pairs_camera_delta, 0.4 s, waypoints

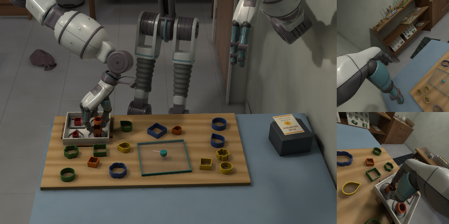R -259 48 2035, -1 81 58, -86 29 -43, 14, tips 21 34 153, 23 82 155, 9 55 81. L 212 -187 1636, -1 81 58, 27 -56 79, 119, tips 21 13 152, 30 -130 154, 6 -130 154. Base. Camera 2077, 1 -81 -58

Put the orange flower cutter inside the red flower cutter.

R: position x=-1 y=+7 z=+5 grip=-14 thumb thumb_x=+1 thumb_y=+6 thumb_z=-1 index index_x=+1 index_y=-6 index_z=-1 middle middle_x=+0 middle_y=+0 middle_z=+0 | base forward=+0 left=+0 turn_left=+0.0
